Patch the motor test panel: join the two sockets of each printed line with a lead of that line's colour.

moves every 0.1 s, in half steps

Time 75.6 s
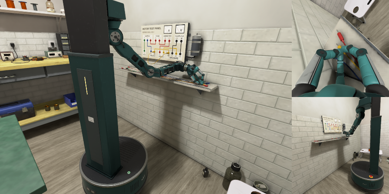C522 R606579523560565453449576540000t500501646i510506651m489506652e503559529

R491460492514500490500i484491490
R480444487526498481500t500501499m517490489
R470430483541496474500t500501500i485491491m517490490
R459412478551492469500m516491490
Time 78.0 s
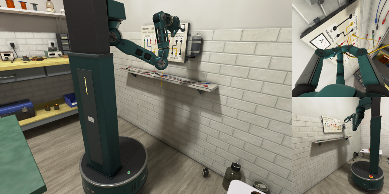C522 R550491551528546584410543507003t500494650i511506652m490506652e522541505

R503602569476474477500t500501499i491495495m509495495
R516604560476480477500t500497501i497498498m503498498
R524602554479484477500
R527590546482490481500t500499500i495497497m505497497
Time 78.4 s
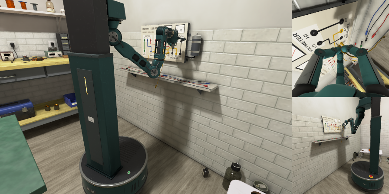C522 R552516567521557579420557480004t500493650i511506652m490506652e509557514

R527572539485494486500t500504498i489494494m511494494
R521548530492498490500t500509495i483490489m517490489
R515530521496500495500t500510495i482489488m518490488
R507514512t500503498i488493493m511493493
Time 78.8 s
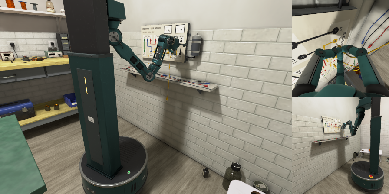C522 R557528574524561576425561474000t500496648i510506651m491505652e502563518

Rt500496503i497498499m503498499
hold
hold
Rt500502498i492495495m509495495
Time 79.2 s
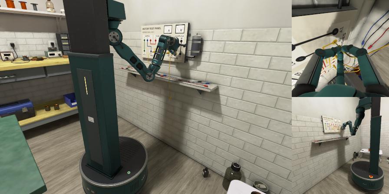C522 R557528574524561575426561474004t500493651i511506652m490506652e502563518

Rt500506496i487492492m513492492
Rt500505497i489493493m511493493
Rt500501499i492495495m508495495
Rt500497502i497498499m503498499
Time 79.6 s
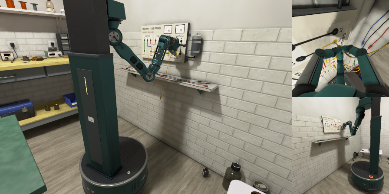C522 R557528574524561575425561474001t500495649i510506652m491505652e502563518

hold
Rt500498501m503498498
Rt500503498i492495495m508495495
R502498504499498502500t500506497i489494494m511494493
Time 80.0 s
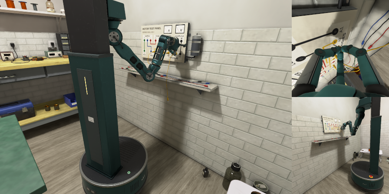C522 R557528574524561575425561474003t500492651i510506652m491505652e502563518

R506498509496496502500i490494494
R506498509
R506498506t500502499m510494494
R504500505i491495494
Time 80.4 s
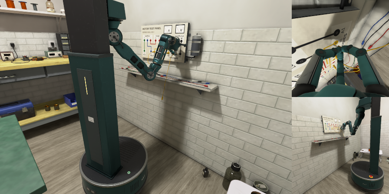C522 R558528575522563575425560471001t500495650i510506652m491505652e504561519

R504500505i491495495m509495495
R502502504
hold
R500500500t500501499
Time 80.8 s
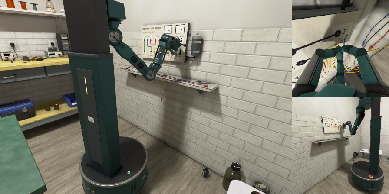C522 R559528576522563575425560471001t500495650i510506652m491505652e504561519

hold
hold
Rt500503498m510494494
Ri490494494
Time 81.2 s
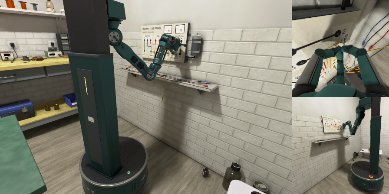C522 R559528576522563575425560471002t500495650i510506652m491505652e504561519

Rm511494493
Rt500504498i489493493
Rm512493493
Ri488493493
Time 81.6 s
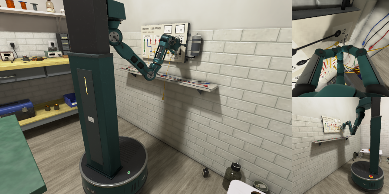C522 R559528576522563575425560471001t500495649i510506652m491505652e504561519

R501500503
R505502508504502498500
R510502511505504496500i489494493m511493493
R506502509503504495500i490494494
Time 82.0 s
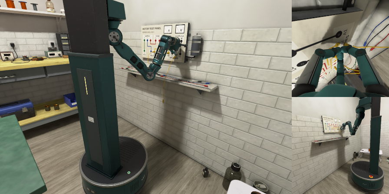C522 R560529577524561576426562474000t500495649i508504651m493504651e503562520

Ri491495495
R500500500t500496503i501501502m499501501
Rt500497502i499499500m502499500
Rt500502499i494496496m507496496
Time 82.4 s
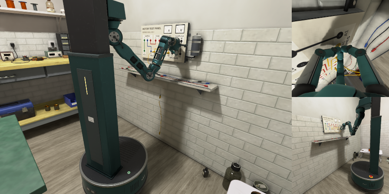C522 R560529578525560576426563475001t500492651i509505652m492505652e502563520

Rt500498501i500500501m500500501
Ri501500501m499501501
Rt500495502i503502501m497502501
R499500502t500491501i507504500m493504500
